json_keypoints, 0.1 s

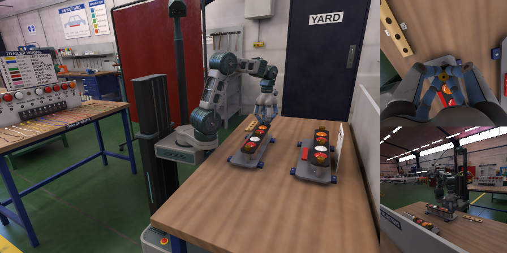R 408 240 106, 0 0 -100, 44 -90 0, 19, tips 0 -18 157, 19 0 157, 0 20 157, -19 0 157. Base. Camera 624 -943 524, -47 81 -35, 87 48 -7
{"arm": {"points": [408.7, 240.3, 225.9, 399.9, 257.6, 105.9, 416.9, 222.4, 106.0], "thumb": [0.0, -18.4, 157.3], "index": [19.2, 0.0, 156.7], "middle": [0.0, 19.6, 157.1], "ring": [-19.1, 0.0, 156.9]}, "base": [0.0, 0.0, 0.000]}

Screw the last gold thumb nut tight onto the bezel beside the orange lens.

{"arm": {"points": [408.8, 239.2, 226.9, 408.9, 251.2, 106.9, 407.8, 226.8, 106.9], "thumb": [0.0, -10.9, 153.8], "index": [8.7, 0.0, 151.2], "middle": [0.0, 8.1, 151.1], "ring": [-8.1, 0.0, 151.4]}, "base": [0.0, 0.0, -0.001]}
